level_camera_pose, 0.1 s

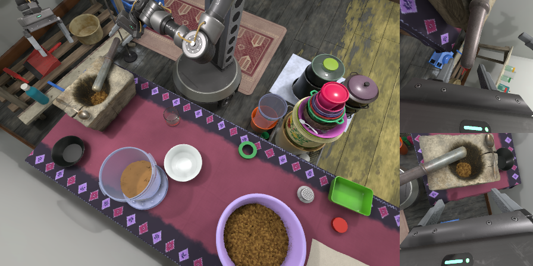R -562 653 609, 27 85 -45, -51 -27 -82, 110. L -374 746 740, -77 62 -15, -64 -76 10, 55. Base. Camera 1614, 0 94 35, 100 0 0
R360663402527585455449473418110 L406687435423562485436424510055 B500500500

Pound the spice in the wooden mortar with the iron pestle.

L404688430423562485436424511055
